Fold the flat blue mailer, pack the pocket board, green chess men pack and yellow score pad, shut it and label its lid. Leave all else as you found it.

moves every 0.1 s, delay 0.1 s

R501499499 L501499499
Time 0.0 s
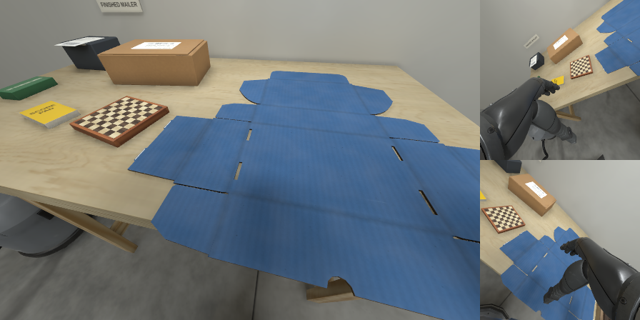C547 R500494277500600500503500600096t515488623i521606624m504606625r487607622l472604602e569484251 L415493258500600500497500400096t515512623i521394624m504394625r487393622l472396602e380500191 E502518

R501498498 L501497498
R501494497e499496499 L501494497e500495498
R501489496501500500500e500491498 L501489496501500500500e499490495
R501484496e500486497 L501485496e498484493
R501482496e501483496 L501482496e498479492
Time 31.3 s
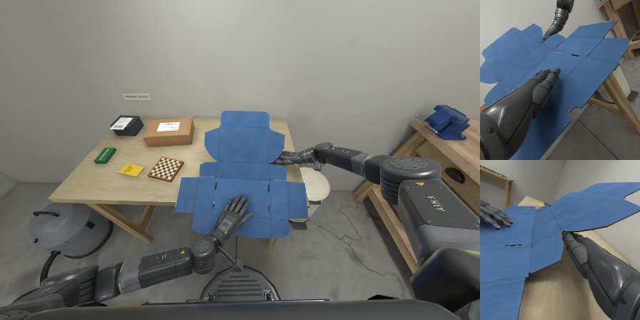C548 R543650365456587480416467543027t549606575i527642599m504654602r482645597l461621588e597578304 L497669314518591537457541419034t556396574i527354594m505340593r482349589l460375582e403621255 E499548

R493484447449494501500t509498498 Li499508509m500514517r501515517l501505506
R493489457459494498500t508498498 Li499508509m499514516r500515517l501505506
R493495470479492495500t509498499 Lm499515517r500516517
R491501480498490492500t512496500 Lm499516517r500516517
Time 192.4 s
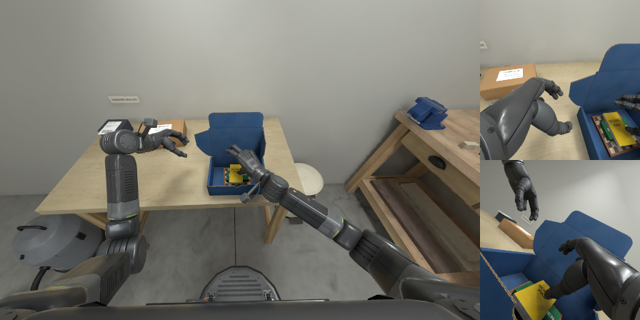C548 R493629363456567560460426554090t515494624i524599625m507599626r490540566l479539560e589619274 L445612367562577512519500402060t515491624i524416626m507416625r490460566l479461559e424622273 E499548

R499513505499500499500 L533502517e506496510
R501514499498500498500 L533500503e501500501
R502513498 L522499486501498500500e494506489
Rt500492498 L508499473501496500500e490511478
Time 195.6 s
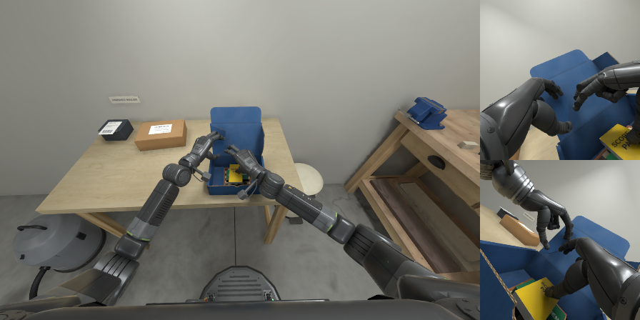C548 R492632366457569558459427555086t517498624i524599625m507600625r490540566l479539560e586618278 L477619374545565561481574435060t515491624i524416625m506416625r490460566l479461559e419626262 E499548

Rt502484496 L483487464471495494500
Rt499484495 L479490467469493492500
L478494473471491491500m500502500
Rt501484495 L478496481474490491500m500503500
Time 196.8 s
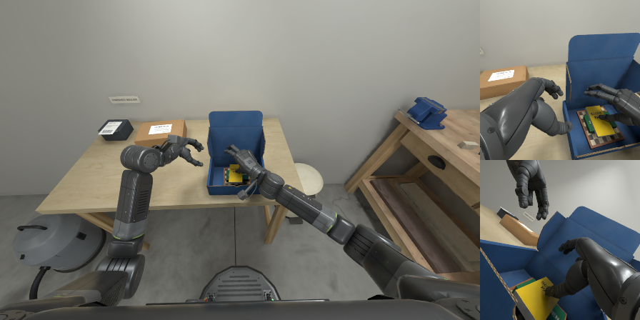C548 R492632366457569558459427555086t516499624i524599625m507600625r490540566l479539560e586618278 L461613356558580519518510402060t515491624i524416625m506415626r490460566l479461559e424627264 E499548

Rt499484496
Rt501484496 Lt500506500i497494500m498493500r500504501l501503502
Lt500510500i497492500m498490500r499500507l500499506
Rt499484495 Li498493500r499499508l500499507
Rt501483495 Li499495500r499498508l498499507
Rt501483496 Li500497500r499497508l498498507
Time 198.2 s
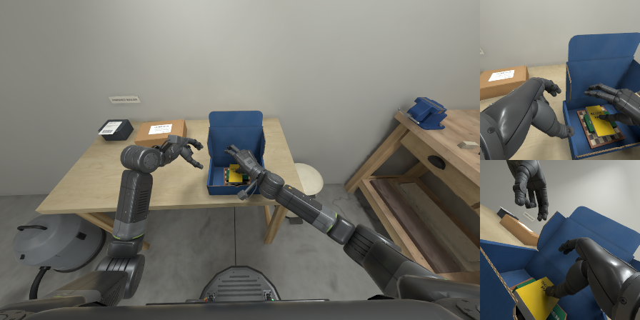C548 R492632366457569558459427555085t516499624i524599625m507600625r490540566l479539560e586618278 L461613356557580519518510402081t515501624i521406625m504405626r488450593l476453583e423627264 E499548

Rt499484496 Lr500491506l500497504
R504504495t500499499i500495500m500494500 L498495510500500503500r500491506l501498504
R509494483501500501500t499507500i500489500m500489500 L495486528501501509500r500490505l501498503
R514481472503500502500t499509500i500488500m500487500 L493476544502501514500r500491505l501498503
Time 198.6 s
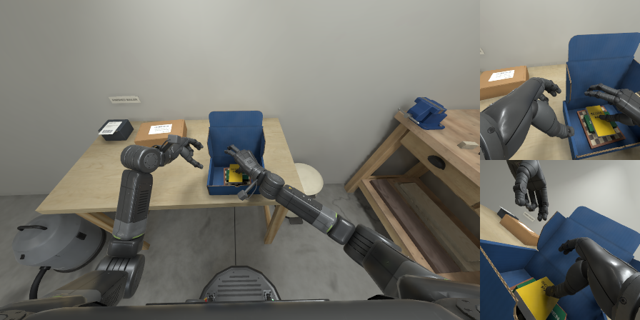C548 R493632365457569558459428555082t516501624i524597625m507598625r490540566l479539560e587618278 L461613357557580518518510402081t515501624i521406625m504405626r488438602l477448589e423626265 E499548

R517471465t500512501i500488500m500488501 L492472550503501516500r500493504l500498503
R518471460502499502500t500512500i500488500m500488500 L492471549503501516500r500495504l500498503
R519473456t500511500i500488500m500488500 L492471548503501516500r500496503l500498503
R522476457500499500500t500509500i500488500m500488500 L495471548502501515500r500497503l500498503
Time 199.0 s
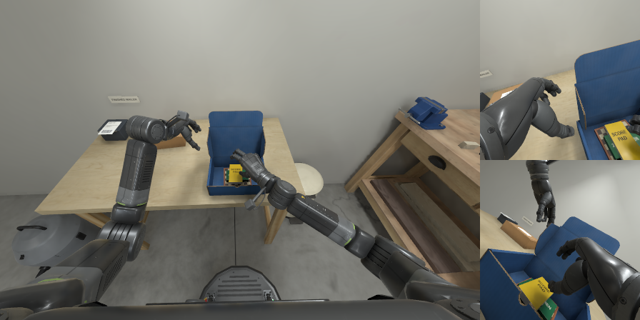C548 R499624352455567560460425553054t515513625i524581626m506582626r490540566l479539560e596617269 L457604375540589520513516402080t515501624i521406625m504405626r488429608l477445593e422614283 E499548

R525480463499499498500t500509500i500495500m500489500e537478483 L502471547502500512500r500497503l500498503
R532486476497497496500t500504500i500494500m500495500e543465493 L510472544502500508500r500497503l500498503
R540491491494494494500t500503500m500497500 L519472541r500497503l500498503e515458532
R547496505491492492500i500498500 L530477532r500497503l500498503e508460526
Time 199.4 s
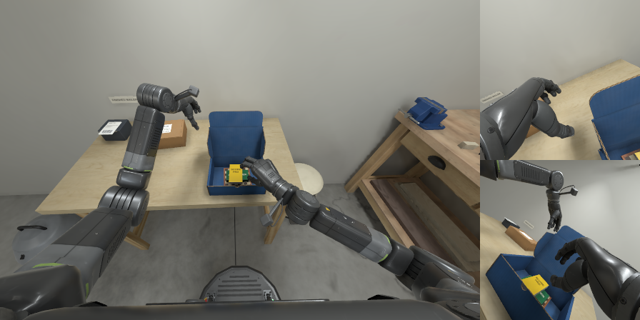C548 R509616339455568558457427553031t515523624i524571626m506569625r490540566l479539560e611610262 L456594394525594521510519402080t515501624i521406625m504405626r488424612l477442597e426598299 E499548

R552498514490491490500t501510498i499496499m500494498r500501499l500500499 L541484519r500496503l500497503e506465520
R548500515491492491500t500502500i500498500m500499500r500501500l500501500 L543493507r500496503l500497503e511480512
R537498512493494493500i501500500l500500501 L537497500r500496502l500497502e515491507
R526499507494496495500i500501500r500500501l500500501 L528499498r500496502l500496502
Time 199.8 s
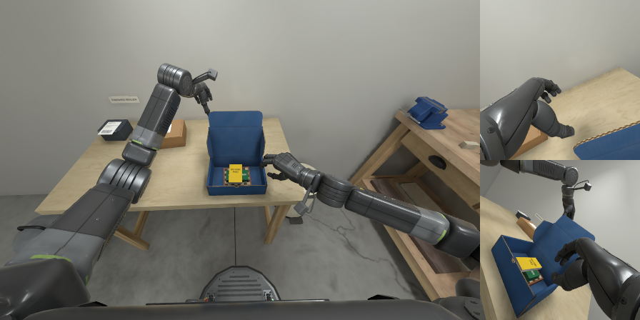C548 R527616342459579544443439556021t515529624i523566625m506565624r490540565l479539559e627583265 L469587403524595521509520402080t515501624i521406625m504405626r488419616l477439601e429585307 E499548

R521499506495496496500i500501500m500501500 L523499498r499496502l500496502
R519500506496496496500 L522500498r499496502l500497502
R519499507496496496500 L522500498r500496502l500497502
R518499506496497496500 L521500498r500496502l500497502
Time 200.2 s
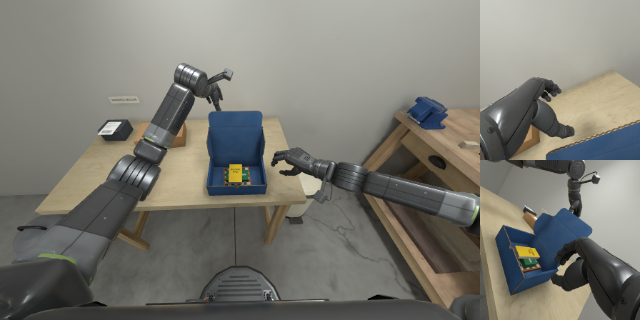C548 R537616345461585536437447556026t515526624i524567625m506567625r490540566l479539560e631568268 L479587403524595522510520403081t515501624i521406625m504405626r488414619l477434604e434584309 E499548

R516499506496497497500 L518499498r500496502l500497502
R515499505497497497500 L518499498r500495501l500497502
R516499505497497496500 L517499498r500495501l500496501
R517500505496497496500 L517500498l499495501
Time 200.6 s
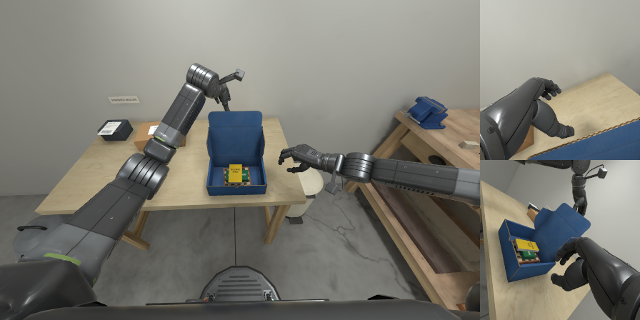C548 R544616347463588531432452556026t515526624i524567625m506567625r490540566l479539560e630552272 L487587403524595522509520403081t515501624i521406625m504405626r488408621l477430607e439583309 E499548

R515499504497498496500 L515499498l499495501
R509499502498499497500 L509499499
Ll500497501
Ll500497501
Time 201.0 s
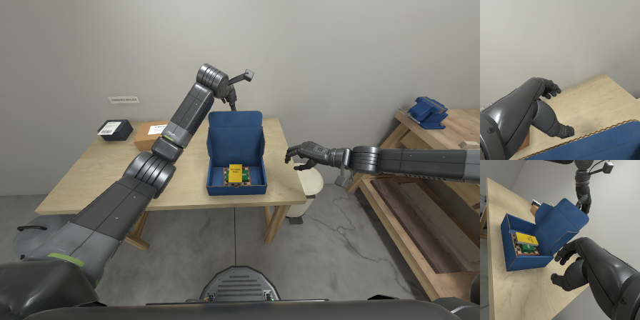C548 R550617349466590527429457556026t515526624i524567625m506567625r490540566l479539560e627541276 L494588403524595522509520403081t515501624i521406625m504405626r488405622l476424608e444583310 E499548

Ll500496501
Ll499496500
Ll499495500
R499499498 L498499498l499495500
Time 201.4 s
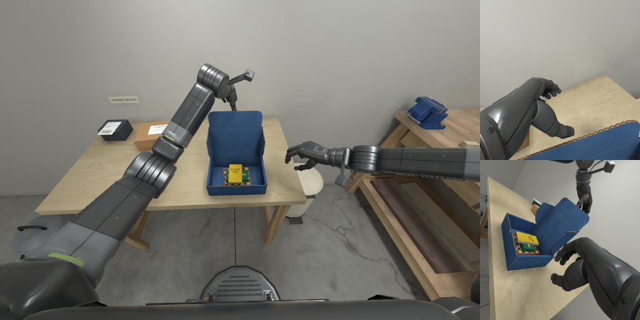C548 R550617349467591526429458556026t515526624i524567625m506567625r490540566l479539560e627540276 L494588403524595522509520403081t515501624i521406625m504405626r488405622l475419609e444583310 E499548

L498498497
R499498497 Ll499496499
Ll499495499
hold
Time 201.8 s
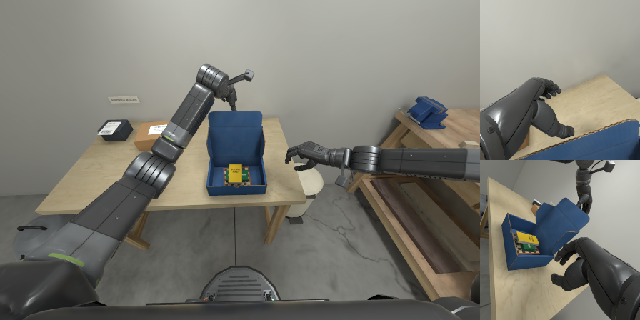C548 R550617349467591526428458556026t515526624i524567625m506567625r490540566l479539560e627540276 L493587403524595522509520403081t515501624i521406625m504405626r488405622l474413609e443583310 E499548

hold
L500491482498501500500l500497499
R498500503500499500500 L501484465496502500500
R494501519499496498500e482490525 L501484450497502500500l500497499e482508496
